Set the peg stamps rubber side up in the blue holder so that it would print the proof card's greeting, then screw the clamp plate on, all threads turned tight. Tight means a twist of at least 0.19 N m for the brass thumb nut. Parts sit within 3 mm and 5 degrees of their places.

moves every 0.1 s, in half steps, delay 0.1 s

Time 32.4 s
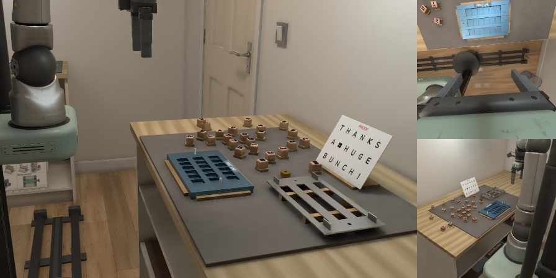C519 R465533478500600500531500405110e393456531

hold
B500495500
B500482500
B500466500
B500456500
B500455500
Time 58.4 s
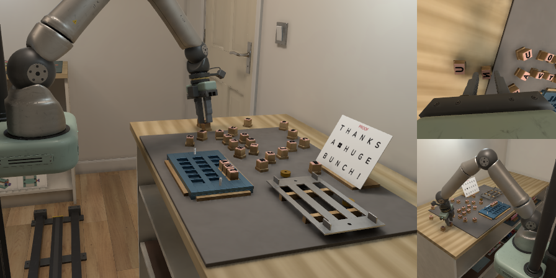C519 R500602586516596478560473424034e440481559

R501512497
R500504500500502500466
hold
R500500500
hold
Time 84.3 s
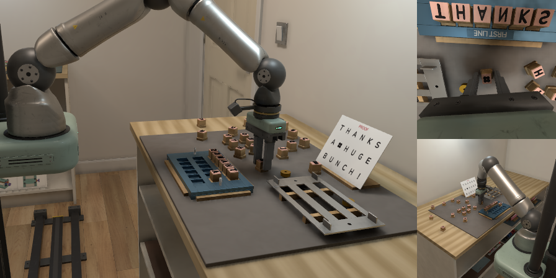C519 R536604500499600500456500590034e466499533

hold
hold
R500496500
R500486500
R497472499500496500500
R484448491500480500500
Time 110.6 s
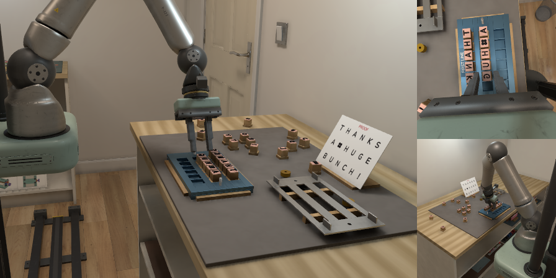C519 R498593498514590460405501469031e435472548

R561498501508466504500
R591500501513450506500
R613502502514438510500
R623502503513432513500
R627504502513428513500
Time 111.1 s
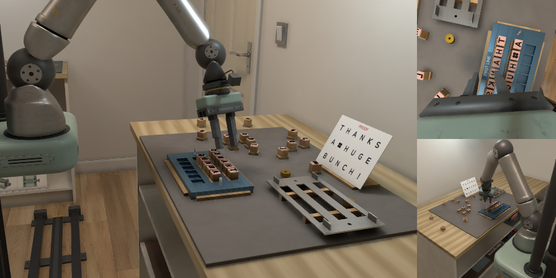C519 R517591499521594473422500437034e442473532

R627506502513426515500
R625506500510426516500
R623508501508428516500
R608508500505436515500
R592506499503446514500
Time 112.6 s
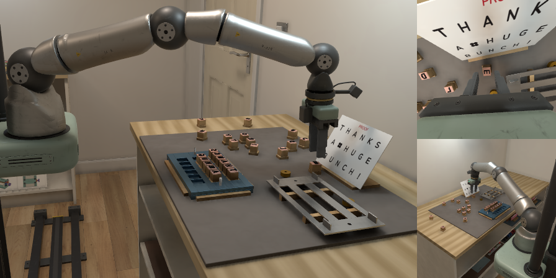C519 R570594498507600502518501402034e477521505

R500536500497500499500
R498532501
R500524500
R500512500
R500504500500500500466
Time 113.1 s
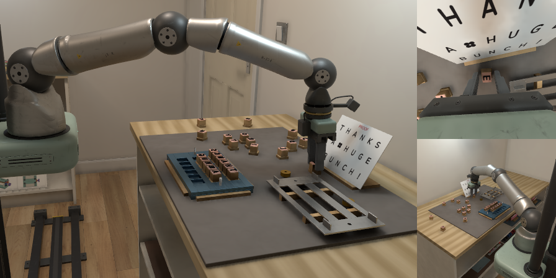C519 R570603498507600501518499402034e478524506

hold
hold
hold
R500498500
R500490500
R496476501500502500500
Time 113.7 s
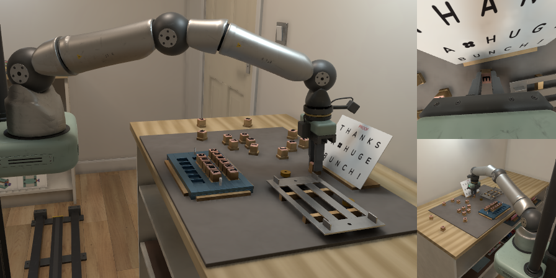C519 R570603498507600501518499402019e478524506

R482456502500512500500
R459440503500524500500
R428438505500540500500
R399450508501554502500
R382470512501564502500
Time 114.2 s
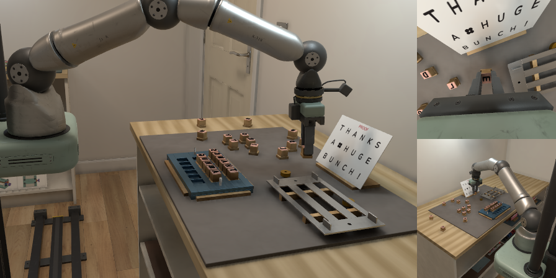C519 R561591499508600499500499400019e471505507

R375488512501570502500
R371502512501572502500
R373510511501570502500
R374514513501570502500
R374518513501570502500
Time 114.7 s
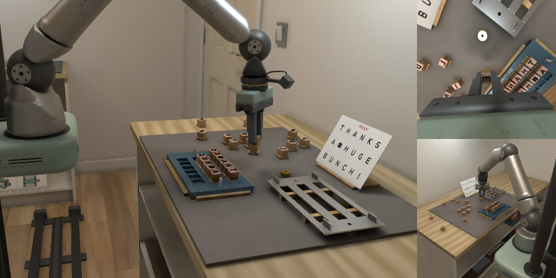C519 R531588502506600496445500416019e450478516

R379518511501566502500
R394514510501558502500
R425510508501542502500
R455506504498526501500
R479504501
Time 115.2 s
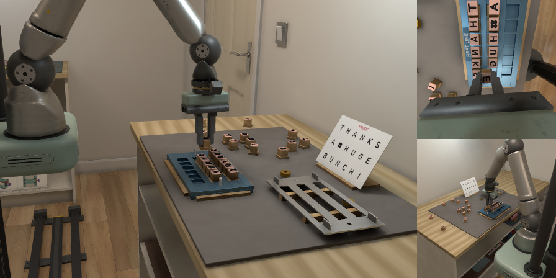C519 R498592506503600494407500464019e436468523

R494502500501502502500
hold
R502500499500500500500
hold
R500502500
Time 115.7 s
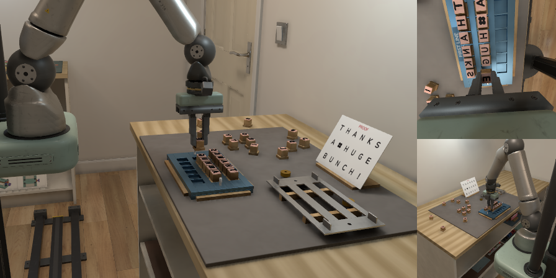C519 R496592506502600493405500469019e435467523

R500508500
R500516500
R500524500
R500528500
R500526500
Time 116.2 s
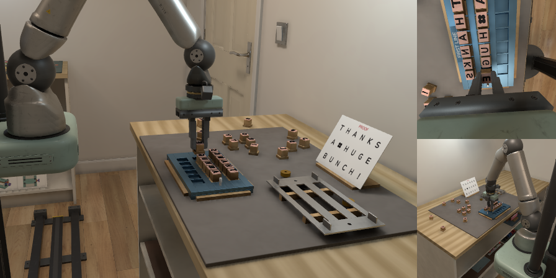C519 R496595506502600493405500469019e437469523

R498522501
R498514501
R498510501
hold
hold
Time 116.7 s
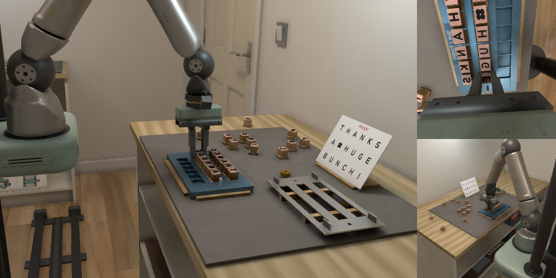C519 R496600506502600493405500469019e440471523

R498500501500500500512
hold
hold
R502500499
R502498499
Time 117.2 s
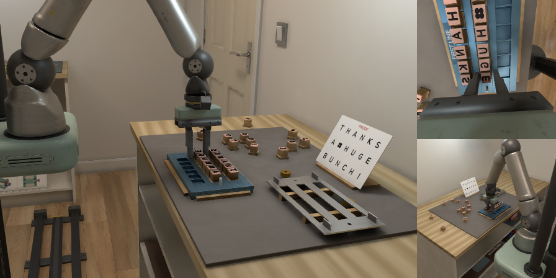C519 R495601506502600493405500469031e440471523

R500488500
R500476500
R500462500
R503456501
R515470512498498501500
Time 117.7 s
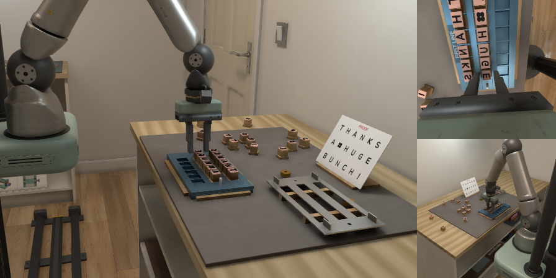C519 R496596506502600493405500469031e437469524

R532488527496494499503
R560498552495488497500
R583498571493484498500
R598500585491482497500
R604502590492480494500
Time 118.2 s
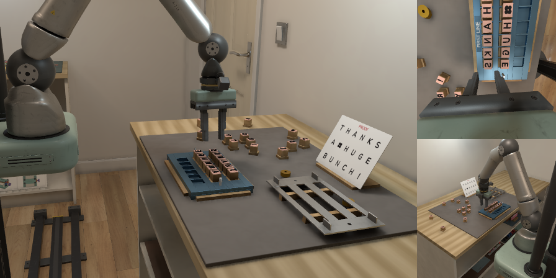C519 R508591516504599489408499461034e440471530

R604502590492480494500e550550542
R604502590492480494500
R604502590492480494500
R604502590491480492500
R606506589493480492500
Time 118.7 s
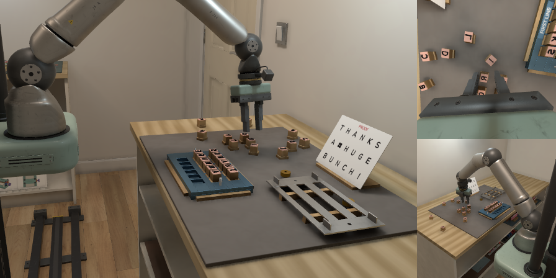C519 R536592541510598482417499445034e454486543

R604506590493480492500
R600504585494482494500
R590502580494482494500
R567502556496486493500
R543500534498492494500
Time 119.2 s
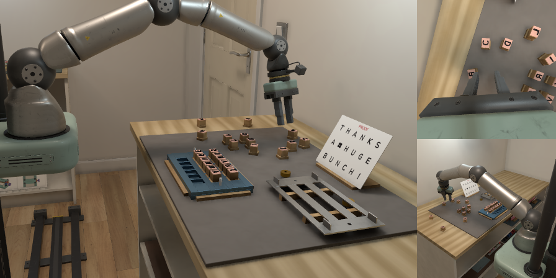C519 R564593564519596478427499431034e468512554

R522498514
hold
hold
hold
hold
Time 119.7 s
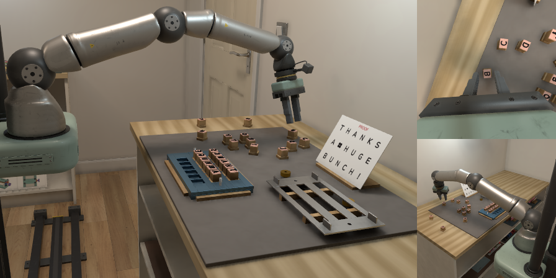C519 R569593569522595478430500429034e471521555

R500512500
R499524498
R499534498
R500536500
R500534500
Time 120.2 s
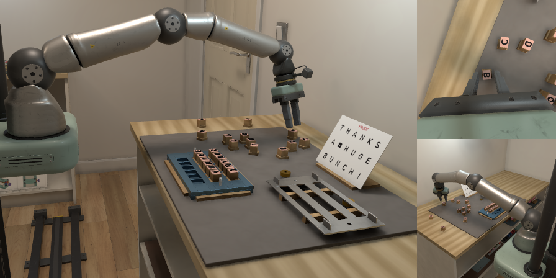C519 R569597569522595478430500429034e472522555

R500524500
R500510500
R500504500500500500466
hold
hold
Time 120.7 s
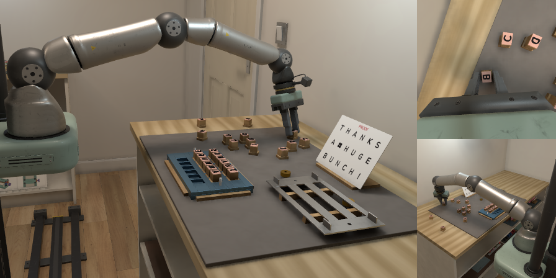C519 R569603569522595478430500429019e472525555

hold
R500498500
R500488500
R499474496
R487454479500502500500
R471442459500506500500
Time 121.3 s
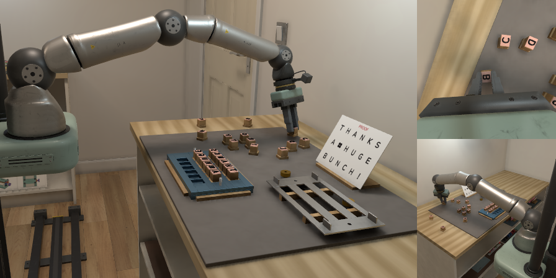C519 R569599568522595478430500429019e472523555

R450448432500510500500
R433468408501512502500
R425486395501514502500
R421496389501516502500
R419502390498516501500
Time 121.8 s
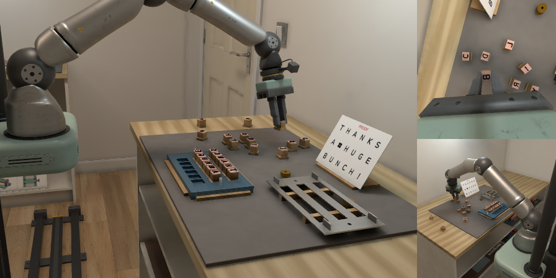C519 R555589548520595477424501435019e461497549

R419500390498516501500
R419500390499516503500
R421500389501516502500
R421500389500516500500
R419500390500516500500
